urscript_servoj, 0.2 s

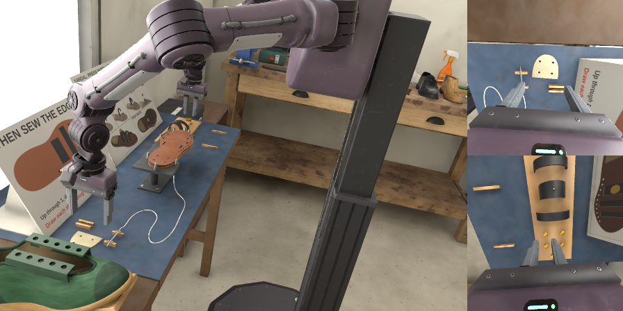R joints 86 51 -126 74 -51 8 -153, 497 -397 78, 0 0 -100, 100 0 0, 24. L joints 83 43 -125 72 -50 6 30, 516 333 63, 1 0 -100, 100 -7 1, 80. Torso joints 865. Base. Camera 109 1043 646, 12 -89 -44, -97 -20 14
servoj([1.4969, 0.8922, -2.2013, 1.2897, -0.8867, 0.1325, -2.6765]) # right
rq_move(199) # right
servoj([1.4512, 0.7422, -2.1787, 1.2599, -0.8765, 0.1044, 0.5166]) # left
rq_move(70) # left
set_torso([0.865])
set_base([0.000, 0.000, 0.0000])

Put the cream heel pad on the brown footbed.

servoj([1.4965, 0.8913, -2.2012, 1.2885, -0.8870, 0.1333, -2.6768]) # right
servoj([1.4255, 0.7247, -2.1773, 1.2308, -0.8611, 0.1073, 0.5133]) # left
rq_move(79) # left
set_base([0.000, 0.000, -0.0002])
